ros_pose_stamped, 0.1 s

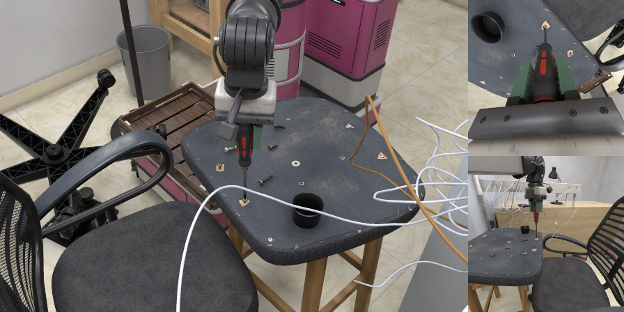R 573 557 833, 1 -1 -100, 67 -74 1, 30. Camera 1015 1031 1399, -48 -55 -69, -75 67 -1
pose: {position: {x: 0.5732, y: 0.5570, z: 0.8326}, orientation: {x: 0.933, y: 0.359, z: 0.000, w: 0.007}}
gripper: {position: 0.0301}

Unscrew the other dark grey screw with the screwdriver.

pose: {position: {x: 0.5726, y: 0.5585, z: 0.8257}, orientation: {x: 0.801, y: 0.599, z: -0.002, w: -0.001}}
gripper: {position: 0.0000}
